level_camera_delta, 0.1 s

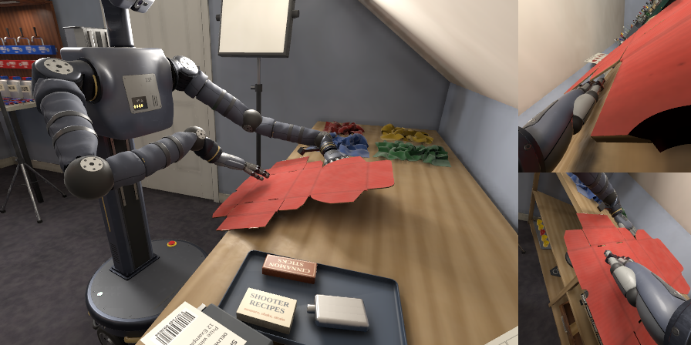R -71 417 880, 14 99 2, 94 -14 32, 28, tips 56 104 74, 26 140 101, 4 153 102, -17 145 98, -39 119 90. L 290 438 955, 25 80 -55, 6 55 83, 29, tips 55 -104 74, 27 -144 97, 5 -152 102, -17 -145 97, -39 -121 88. Base. Camera 1177, 0 39 92, 100 0 0

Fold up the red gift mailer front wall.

R541497529503524501501t500500500i501503496m500500500r500500500l499504495 L500500500500500500499t500499500i501500500m500501501r500500500l499499498 B500500500
